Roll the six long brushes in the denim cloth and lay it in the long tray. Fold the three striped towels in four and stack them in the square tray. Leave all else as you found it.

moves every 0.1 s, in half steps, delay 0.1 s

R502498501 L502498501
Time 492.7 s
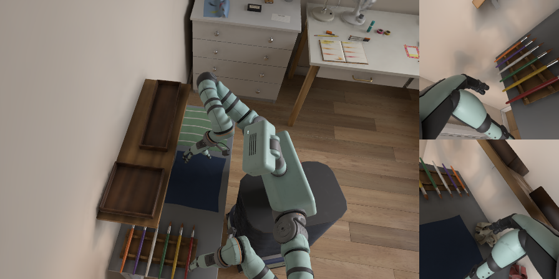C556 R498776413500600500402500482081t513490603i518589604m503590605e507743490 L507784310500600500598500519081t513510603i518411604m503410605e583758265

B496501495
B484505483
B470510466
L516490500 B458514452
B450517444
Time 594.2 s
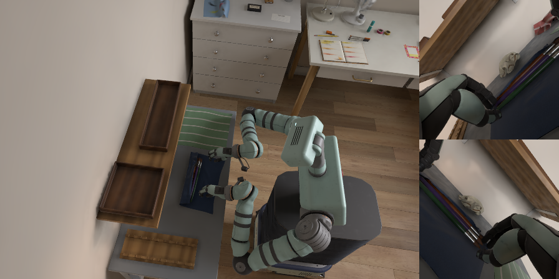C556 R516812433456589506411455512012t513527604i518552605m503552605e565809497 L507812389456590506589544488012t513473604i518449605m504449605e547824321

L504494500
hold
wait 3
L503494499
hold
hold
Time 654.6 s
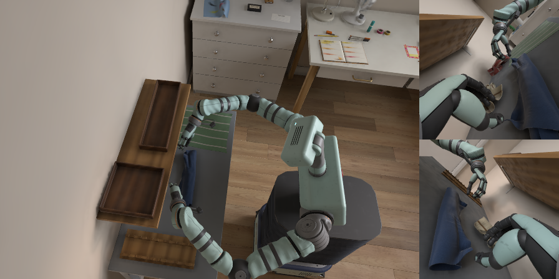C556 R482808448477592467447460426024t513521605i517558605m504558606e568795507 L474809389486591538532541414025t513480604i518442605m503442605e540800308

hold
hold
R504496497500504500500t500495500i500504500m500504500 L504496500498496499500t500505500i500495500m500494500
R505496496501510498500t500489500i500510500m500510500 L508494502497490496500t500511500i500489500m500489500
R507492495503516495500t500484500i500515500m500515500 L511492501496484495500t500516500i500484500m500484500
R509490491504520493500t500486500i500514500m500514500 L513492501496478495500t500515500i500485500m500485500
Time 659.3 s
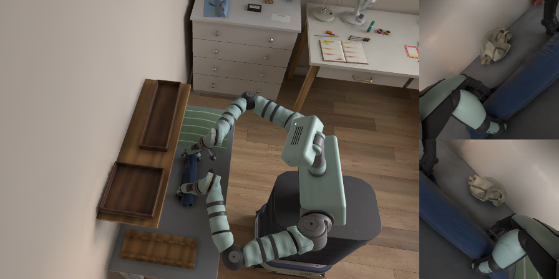C556 R490821437496600493400496506041t513511605i517564606m503564606e560783500 L487821394499600507600501493042t513490605i518435606m503436606e533787317

Rt500505499i500494499m500495498 Lt500496499i500504499m500503499
Rt501509498i500491498m500493498 Lt500491499i500507499m500505499
hold
hold
Lt500490499
hold
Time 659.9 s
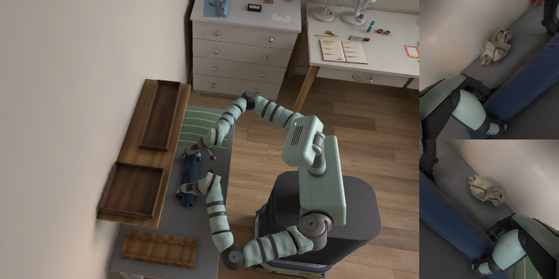C556 R490821437496600493400496506040t513509604i518562605m503561606e560783500 L487821394499600507600502493042t513491605i518437605m503437606e533787317

Li500506499
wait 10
R503488499 L503490499
R503480499 L503480499
R503474499 L504474500t501490499i500506499
R503472499t500509499i500496499m500495499 L504472500t501491500i500505500m500505499
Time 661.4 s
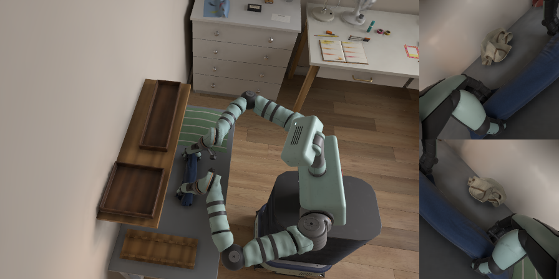C556 R490819437496600493400496506035t513512604i518558605m503560605e560782500 L488819394499600507600501493036t512488604i518439605m503438606e533786317

R505470498t500507500i500496500 L505470498t501494500i500504500m500504499
R510470499i500497500m500497500 L508472498t500495500i500504500m500504500
R513472498t500504500i500496500m500497500 L511472497t500496499i500504499m500504499
R510478499t499500501i500504501m500502501 L510476499t499502501i500498501m500499501
L507488499t499501501i500496501
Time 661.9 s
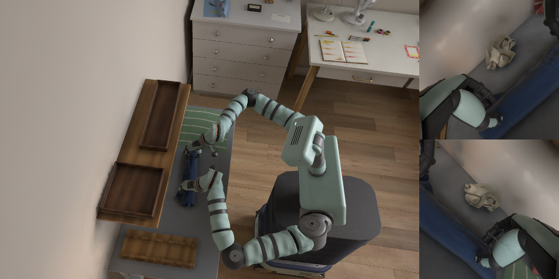C556 R492812437496600493400496506018t513522604i517552604m503554605e560777501 L489812393499600507600502493019t513477603i518447604m503445604e533781317

hold
Rm500502500
R500496500t500498500i500503500m500504500 Lt500503500i500497500m500497500
R496496500505498498500t500492500i500508500m500509500 L496496503493498501500t500508500i500492500m500492500
R491496500509498496500t500487500i500513500m500514500 L492498502487496502500t500514500i500486500m500486500
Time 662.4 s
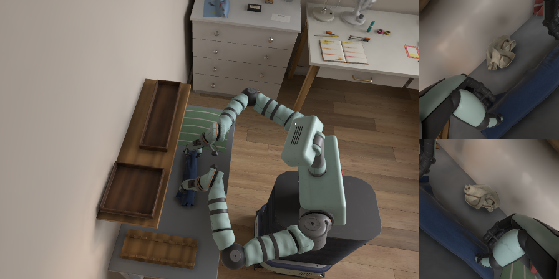C556 R492811437496600493400496506025t512521605i518558605m503558605e560777500 L489811393499600507600501493024t513479605i518442605m503442606e533781317

R494496499506500497500t500483500i500517500m500517500 L495498502t500517500i500483500m500483500
Rt500485500i500515500m500514500 Lt500518500i500483500m500483500
L503496499498500499500
hold
hold
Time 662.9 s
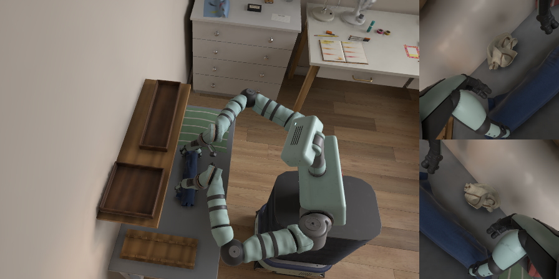C556 R491811437498600497400498505065t512501605i518578606m503578606e558776498 L488811393499600501600501495069t512502605i518420606m503420606e532779320

hold
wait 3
R503498499 L503498499
R502506501 L503506499
R502514501 L503514499
R501520498 L502520501
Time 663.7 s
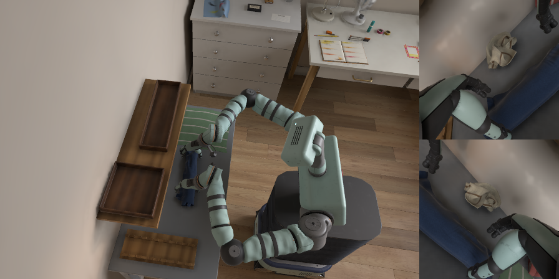C556 R490813437498600497400498505066t512500605i518579605m503579605e558777498 L488813393499600501600501495072t512503605i518419606m503419606e532780320

R501522498 L502522501
R503522499 L501522498
R503522499 L501520498
R503520499 L503520499
R503516499 L503516499
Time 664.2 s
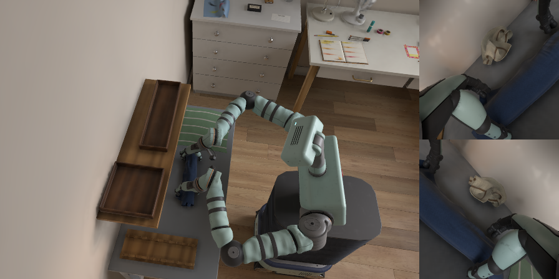C556 R490819437498600497400498505066t512500605i518579605m503579605e558780499 L488819394499600501600501495072t512503605i518419606m503419606e532784320

hold
hold
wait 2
R503498499 L503498499
R503500499 L503500499
R503502499 L503502499
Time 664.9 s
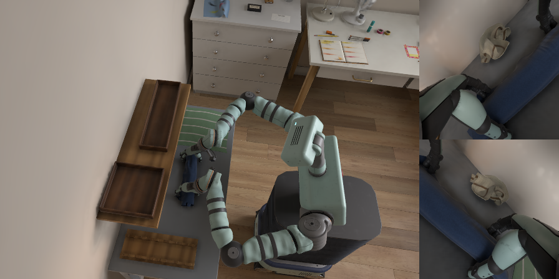C556 R490821437498600497400498505066t512500605i518579605m503579605e559782499 L488821394499600501600501495072t512503605i518419606m503419606e533785320

L501502498
L501502498
Rt501499500
L502502501
hold
Lm501500500
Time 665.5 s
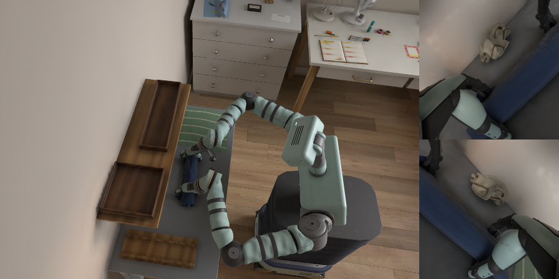C556 R491821437498600497400498505066t512500605i518579605m503579605e559782499 L488822394498600501600502495072t512503605i518419606m503419605e533786320

L501502498
Lt501499500
Lt501500500m500501500
Rt500503500i500496500m500495500 Lt500496500i500504500m500505500
R501500498t500504500 Lt500495500
Ri500496500 L502500501i500504500m500506501
Rt501504500i500496500m500495500 Lt500495500i500504500m500506501
Rt501505500i500496500m500495500 Lt500495500i500504500m500506501
Ri500496500m500495500 L503500499t500495500i500504500m500505500
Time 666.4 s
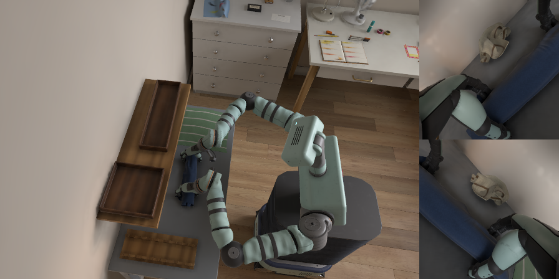C556 R491821437498600497400498505061t512501604i518574605m503575605e558782498 L488822394498600501600502495064t513500604i518423606m504423605e533786320

Rt500505500i500496500m500495500 Lt500495500i500504500m500505500
Rt500505500i500496500m500495500 Lt500495500i500504500m500505500
Rt500506500i500495500m500495500 Lt500495500i500504500m500505500
Ri500495500m500495500 Lt500495500i500504500m500505500
Rt500506500i500495500m500495500 Lt500495500i500504500m500505500
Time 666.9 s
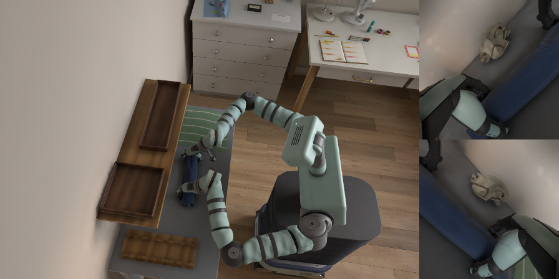C556 R491821437498600497400498505051t512505604i518568605m503569605e558782498 L488822394498600501600502495053t513494604i518429605m504428605e533786320

Rt500506500i500495500m500495500 Lt500495500i500505500m500505500
Rt500506500i500495500m500495500 Lt500495500i500505500m500505500
Rt500506500i500495500m500495500 Lt500495500i500505500m500505500
Rt500506500i500494500m500495500 Lt500495500i500505500m500505500
Ri500494500m500495500 Li500505500
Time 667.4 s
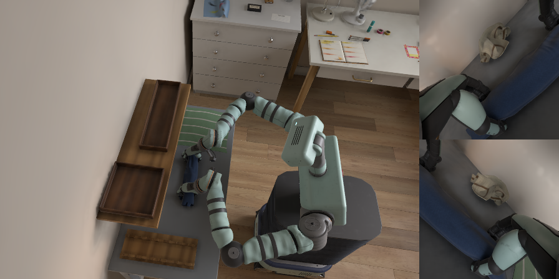C556 R491821437498600497400498505041t512508604i517562606m503562605e558782498 L488822394499600501600501495044t513491604i518434606m504434605e533786320

R502500501t500506500i500493500m500495500 Li500506500m500505500
Rt500502500i500497499m500494500 L503502499t500499500
Li500506500m500501500
Rt500502500m500493499 Lt500492500i500505499m500502500
Rt500502500m500493499 Lt501481498i499511498m500505499
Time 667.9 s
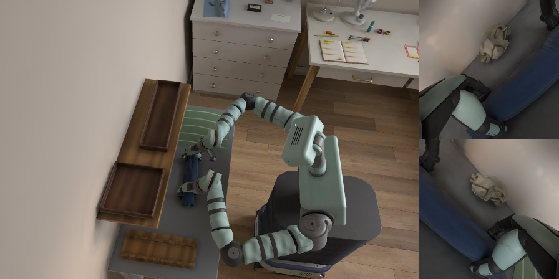C556 R490821437498600497400498505040t513507604i518560606m503559606e558782499 L488822394498600501600502495044t513493604i518436606m504437605e533786320

Ri500499500 L503500499t502472495i499517496m500508498
Rt500507500i500497500m500497499 Lt502472494
Rt501517499i500491498m500494498 Li499518495m500509497
Rt502527497i500486496m500491497 Lt502473494m500510497
Rt502529495i499485495m501490496 L502502501
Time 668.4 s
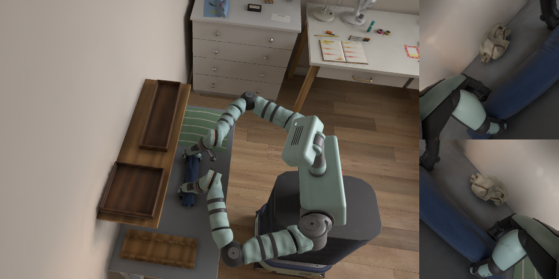C556 R490821437498600497400498505040t513505604i518558605m503558606e559782499 L488822393498600501600502495041t513489604i517436606m503436605e533786320

Rt502528495i499484495
R502500497t502528494i499485495m501489496 L503500502t502474494i500518496
hold
Ri500484495m500488496
Rm500487496 Lt503474494m500511498
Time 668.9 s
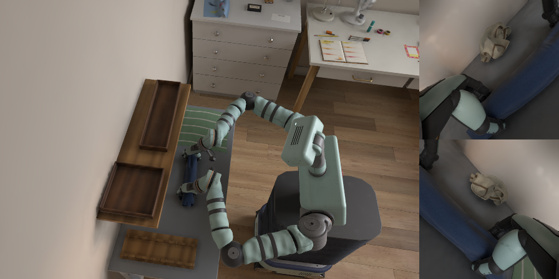C556 R490821438498600497400498505036t512509604i517557605m503558606e559782499 L488822393498600500600502495039t512488604i517437605m503436605e533786320

R505498496
Li500519495
Lt503474494
R505500496
hold
hold
hold
hold
hold
hold
hold
R505498496
hold
R505500496
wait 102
Lm501512497
hold
hold
hold
hold
hold
hold
hold
hold
hold
hold
hold
hold
hold
hold
hold
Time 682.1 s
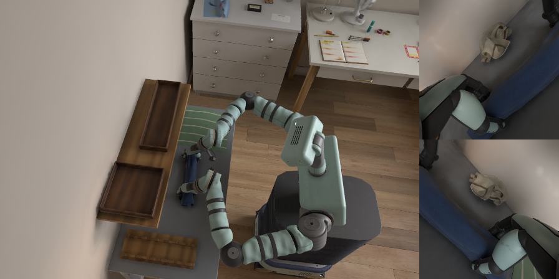C556 R490821438498600497400498506036t512510604i517557605m502559606e559782499 L487822393498600500600502495038t512487604i517436606m503436605e533786320

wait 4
R505498496 L506498501t502476495i500518496m501511498
R505496496t502524496i500484496 L506496501t502478495i500517496
R505494496i500485496m502487496 Lt502479496
R506492497t502523496 L507494504
R505492496 L505492503t502479496i500516497m500510498
R504492497 L503492502t502479496
R502492497t502523496 L503492502
R502492497 L503492502
